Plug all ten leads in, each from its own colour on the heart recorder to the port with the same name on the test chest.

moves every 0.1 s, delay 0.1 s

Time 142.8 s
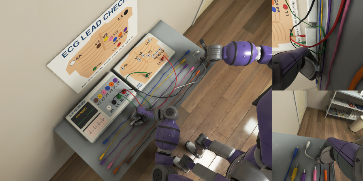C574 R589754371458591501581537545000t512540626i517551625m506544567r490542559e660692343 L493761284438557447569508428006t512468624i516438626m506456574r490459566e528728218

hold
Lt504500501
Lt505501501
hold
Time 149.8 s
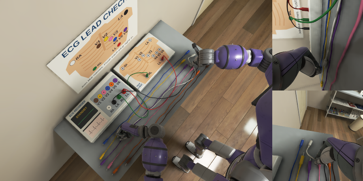C574 R579755366458591501581537545000t512540626i517551625m506544567r490542560e652698344 L474756262438557447569508428000t515460624i517448626m507457569r490459561e517721195

Rt503485498i498519499m500500505
Rt501490499i499510499
Rt500496500i500503500r500500501
hold
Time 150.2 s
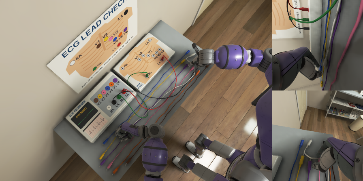C574 R579755366458591501581537545015t515526624i515569625m506544574r490540566e652698343 L474756262438557447569508428006t515469624i515438626m507457574r490460566e517721195

hold
hold
hold
Lt500499500
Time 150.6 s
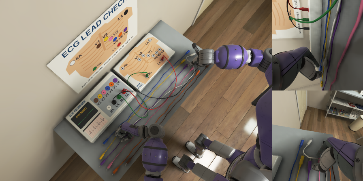C574 R579755366458591501581537545016t515525624i515568625m506544574r490540566e652698343 L474756262438557447569508428007t515469624i515438626m507456574r490460566e517721195

R500499500
R501497500 L501499501
R502494500 L503497503
R503490500 L506494505500501500500
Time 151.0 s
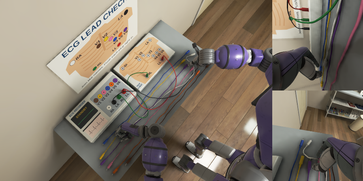C574 R579754366458591501581537545016t515525624i515568625m506544574r490540566e652697344 L474755262438557447569508428006t515468624i515438626m507456574r490460566e517721195

R504486500 L508492506500502500500
R504483500 L509492506
R504484500 L509492507500501500500
R505485500 L508492507
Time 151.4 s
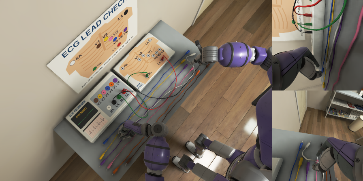C574 R581748366458591501581537545016t515525624i515568625m506544574r490540566e654695344 L478752265437557448568508427006t515468624i515438626m507456574r490460566e517721197

R504486500 L507492506500501500500
R503489500 L506494504500501500500
R502493500 L503497503
hold
